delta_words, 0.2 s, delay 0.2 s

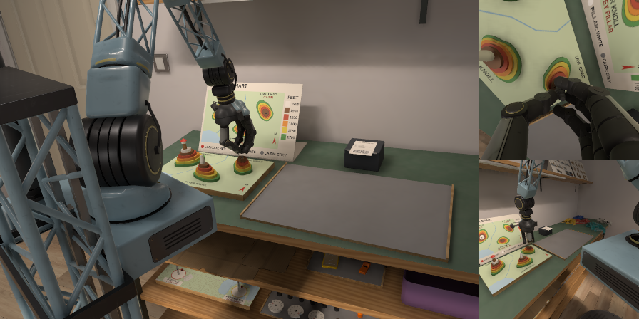R -46 538 1281, 16 98 12, 79 -20 57, 11, tips 0 -15 175, 30 0 174, 0 20 179, -30 0 174. Base. Camera 661, -4 42 91, 100 9 0

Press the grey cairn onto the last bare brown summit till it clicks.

R down 11 tipaway 0 close 11t500510496i500500500m500481493r500500500 B500500500
